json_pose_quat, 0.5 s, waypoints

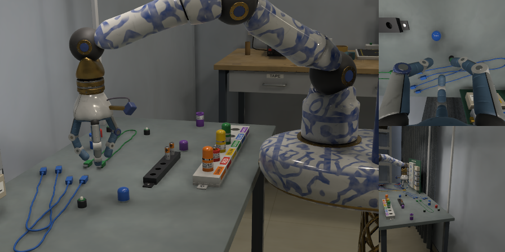R 566 298 116, 0 -2 -100, 50 87 -2, 41, tips 0 -28 147, 25 15 146, -25 14 147. Base. Camera 61 1266 489, 27 -92 -28, -96 -28 -2
{"arm": {"position": [0.566, 0.298, 0.116], "rotation": [0.002, 0.257, 0.966, -0.012], "gripper": 0.041, "thumb": [0.000, -0.028, 0.147], "index": [0.025, 0.015, 0.146], "middle": [-0.025, 0.014, 0.147]}, "base": [0.000, 0.000, 0.000]}

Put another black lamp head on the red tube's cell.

{"arm": {"position": [0.594, 0.333, 0.045], "rotation": [0.005, 0.254, 0.967, -0.001], "index": [0.024, 0.014, 0.147]}}
